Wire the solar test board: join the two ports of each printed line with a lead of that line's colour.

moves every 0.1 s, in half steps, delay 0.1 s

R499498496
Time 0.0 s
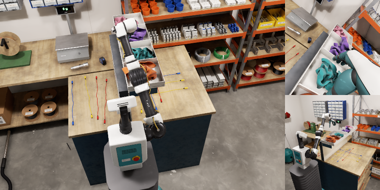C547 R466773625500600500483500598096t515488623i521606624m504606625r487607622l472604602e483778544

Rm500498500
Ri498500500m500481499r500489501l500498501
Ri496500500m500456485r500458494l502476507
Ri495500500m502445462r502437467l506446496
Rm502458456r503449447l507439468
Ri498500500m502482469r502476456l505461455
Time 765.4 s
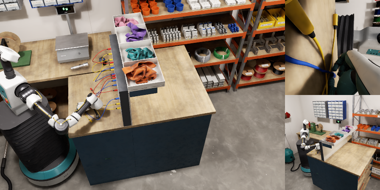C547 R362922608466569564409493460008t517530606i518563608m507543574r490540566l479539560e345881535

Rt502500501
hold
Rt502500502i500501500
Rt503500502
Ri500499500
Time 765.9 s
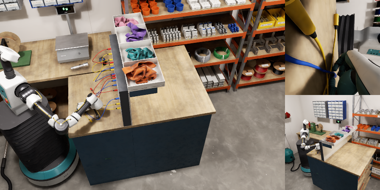C547 R362922608467569564409493460007t516531606i518563608m507543574r490540566l479539560e345882535

Rt502504501i501495500
hold
Ri501495500
Rt501501500i500495500
Rt502504498i501494497r500500499l500500499
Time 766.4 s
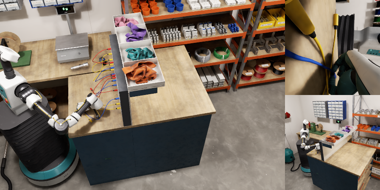C547 R362922608466569564409493460003t516534606i518560608m507543574r490540566l479539560e345882535

Rt503514492i503486491m500500497r500500497l500500498
Rt504522485i505479484l501500497
Rt504523486i505478484m500500497r500500497
R500494500t504524485i505476483m500500497r500500497l501501497
R503482501m500500497r500500497
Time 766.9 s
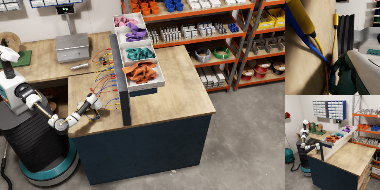C547 R362922608466569564409493460001t517535605i518559608m507543571r490540563l479539557e345882535

R513452508497504497500t504524484i505476482m500500497r500500497l500500498
R531416514492510490500t503520487i504479485m500500497r500500497l500500498
R548396521486522484500t502516490i503483488m500500497l500500498
R560390529479534478500t502512493i502487491m500500497r500501497l500501498
R564394534478542474500t502513492i503485490m500500497l500501498
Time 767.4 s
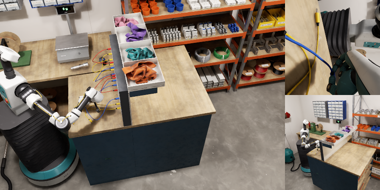C547 R371905611479576562404498471000t517535606i519559609m507543566r490540559l479540553e348875536

R560398538480548473500t503515491i502483488m500501498
R553402536485554476500t503517490i501481486r499501499l500501499
R546404534487558477500t504521487i504479484m500501499
R540408528492560479500t504523485i505477482m500501499r499501499
R539410524498560482500t504524483i506476481r500502499
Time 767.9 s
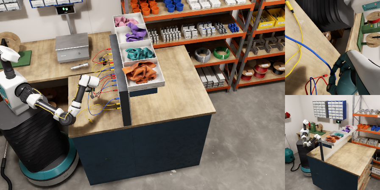C547 R388880620523585547403518515001t517535606i518558608m507544563r490542557l478542551e355873546

R540414522503560484500
R542416521506562487500
R544420516510562488500
R547422513516560490500
R555430510521558492500
